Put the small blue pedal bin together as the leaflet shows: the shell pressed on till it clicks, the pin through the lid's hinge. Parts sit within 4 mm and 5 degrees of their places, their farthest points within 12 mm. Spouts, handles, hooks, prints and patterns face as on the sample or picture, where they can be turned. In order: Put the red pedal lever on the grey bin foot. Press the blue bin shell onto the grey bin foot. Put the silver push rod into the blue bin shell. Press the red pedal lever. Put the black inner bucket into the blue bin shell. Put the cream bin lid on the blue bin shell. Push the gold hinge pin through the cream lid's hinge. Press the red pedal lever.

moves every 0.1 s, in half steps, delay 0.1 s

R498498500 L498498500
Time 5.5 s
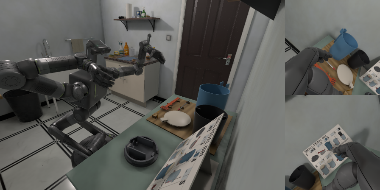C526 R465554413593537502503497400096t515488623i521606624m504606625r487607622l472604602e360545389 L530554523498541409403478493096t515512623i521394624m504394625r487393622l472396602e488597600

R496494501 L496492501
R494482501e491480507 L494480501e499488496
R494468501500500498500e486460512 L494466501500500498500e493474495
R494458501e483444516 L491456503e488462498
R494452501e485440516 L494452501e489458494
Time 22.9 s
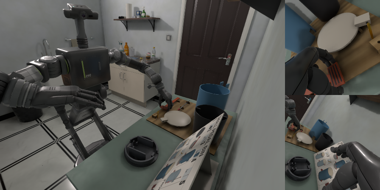C526 R455561340538591519581458541096t515488623i521606624m504606625r487607622l472604602e357555355 L543633471500600500426500567058t515491625i524417626m506419625r490460566l479461559e505583564

Li500505500m500499500
Lt500497500i500501500m500502500
Lt500488500i499502500m500506499r500500498l500500499
Lt501481498i499505499m500509498r500500497l501500497
Lt501481498i499508499m500509498
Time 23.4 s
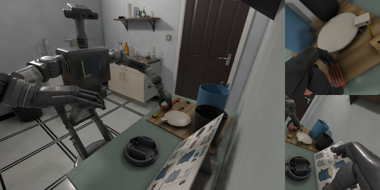C526 R455561340538591519581458541096t515488623i521606624m504606625r487607622l472604602e357555355 L543633471500600500426500567056t515491625i524420626m506420626r490460566l479461559e505583564

Lt501481498i500509499m500510498r500500497l501499497
Li500510499m500511498r500500497l501500497
Lr500500497
Li499509499r500500497l500500498
L500496502
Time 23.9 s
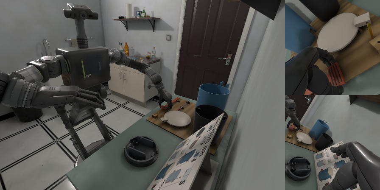C526 R455561340538591519581458541096t515488623i521606624m504606625r487607622l472604602e357555355 L543633471500600500426500567054t515490625i524420626m507420626r490460561l480461554e505583564

L500486502r500499497l500499498
L500470500
L498448498500506500500
L493430491502512500500r499499498l500499499
L474426472502522500500
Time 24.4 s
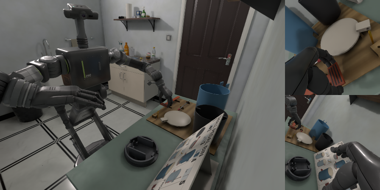C526 R455561340538591519581458541096t515488623i521606624m504606625r487607622l472604602e357555355 L543625471500600500428500569054t516490625i524420626m507420626r491459558l479460552e506581565

L456438448500530498500
L442460432500532498500
L435480425502532500500r500498499l500499499
L432492420500534500500
L433498422500534498500
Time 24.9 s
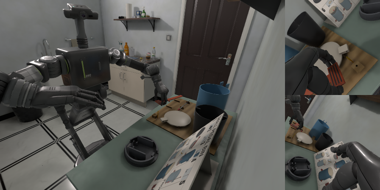C526 R455561340538591519581458541096t515488623i521606624m504606625r487607622l472604602e357555355 L529614454501600501450500587054t516490625i524420626m507420626r490458556l478458551e511583553

L433500422500534498500
L433500422500532498500
L433500424500532500500
L431500424500534500500
L433500424498534498500
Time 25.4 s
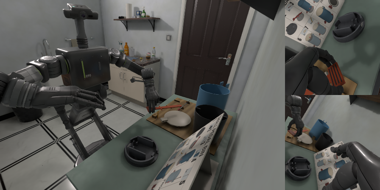C526 R455561340538591519581458541096t515488623i521606624m504606625r487607622l472604602e357555355 L511614432503600501480499598054t516490625i524420626m507420626r490457556l478458550e514591532

L433500424498532498500
L433500422498532500500
L433498424498532500500
L433498426498532498500
L433500424498534498500
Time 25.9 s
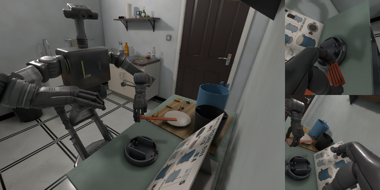C526 R455561339538591519581458541096t515488623i521606624m504606625r487607622l472604602e357555355 L492615410504600500511500599054t516490625i524420626m507420626r490457556l478458550e512593508

L433500424498534498500
L435504427498532500500
L440520434498532500500
L454536448498528498500
L471546469498518500500
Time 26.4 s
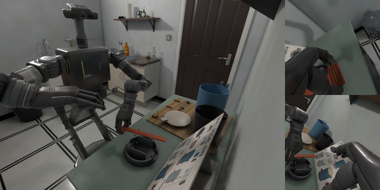C526 R455561339538591519581458541096t515488623i521606624m504606625r487607622l472604602e357555355 L475618390506600498541499591054t516490625i524420626m507420626r490457556l478458550e504591486

L489546492
L500530502498502500500e495508505
Le502498502
hold
hold
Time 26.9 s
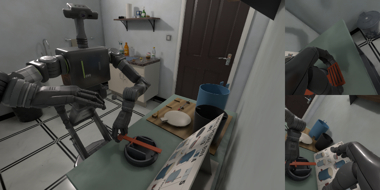C526 R455561340538591519581458541096t515488623i521606624m504606625r487607622l472604602e357555355 L473626387506600497547500589054t516490625i524420626m507420626r490457556l478458550e501593483

hold
hold
L499498504
L499498506
hold
hold
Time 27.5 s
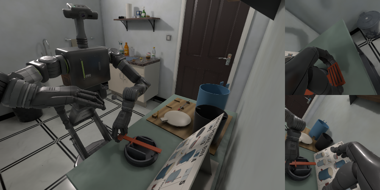C526 R455561340538591519581458541096t515488623i521606624m504606625r487607622l472604602e357555355 L473626387506600497546500589054t516490625i524420626m507420626r490457556l478458550e501594483

L500496502
hold
L500500502500500502500
L502508500499500504500
L502512500497500504500
L500510500
L502510502
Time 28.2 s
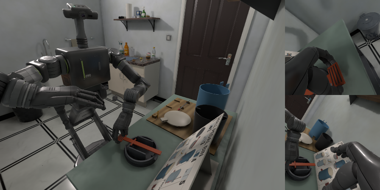C526 R455561339538591519581458541096t515488623i521606624m504606625r487607622l472604602e357555355 L473629387503600496546502589054t516490625i524420626m507420626r490457556l478458550e501595484

L500510502
L500510502
L499510504
L499510504
L500510502
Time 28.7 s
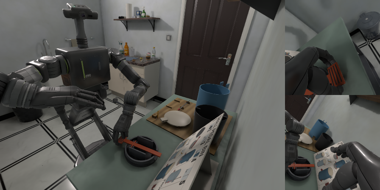C526 R455561339538591519581458541096t515488623i521606624m504606625r487607622l472604602e357555355 L473632387504600496546502589054t516490625i524420626m507420626r490457556l478458550e500596484

L500508502
hold
Lt501491500i500504500m499505499
Lt500499500i500501500m500501500
Lt500501500i500499500m500499500
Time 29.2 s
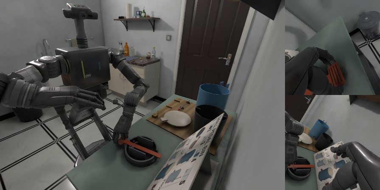C526 R455561339538591519581458541096t515488623i521606624m504606625r487607622l472604602e357555355 L473634387504600496546502589055t516491625i524420626m506420626r490457556l478458550e499597485

Lt500501500i500498500m500498500
Lt500501500i500497500m500497500
Lt500502500i500497500m500497500
Lt500506500i500492500m500492500r500502504l500501503
Lt500504500r500501504
Lt499502500r500502507l501502506
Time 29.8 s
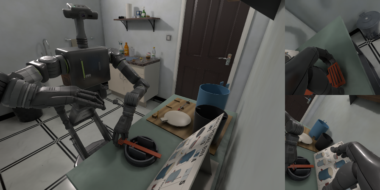C526 R455561339538591519581458541096t515488623i521606624m504606625r487607622l472604602e357555355 L473633387504600496546502589067t516496625i524413626m506413626r490458558l478459552e499597485

Li500499500l500501503
Lr500500504
Lr500500502l501501503
Lr500500502
hold
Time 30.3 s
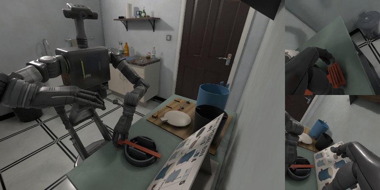C526 R455561339538591519581458541096t515488623i521606624m504606625r487607622l472604602e357555355 L473633387504600496546502589071t515496625i524411626m506410626r490459564l479461557e499597485

Lr500500502l500500502
hold
Ri501500500r500492501l500499501
Ri502500500m501500500r500462496l502480507 Lr500501500
Rm502500500r502437471l505448499
Ri502500500m502500500r502446450l507437471
Rr502472451l505458452
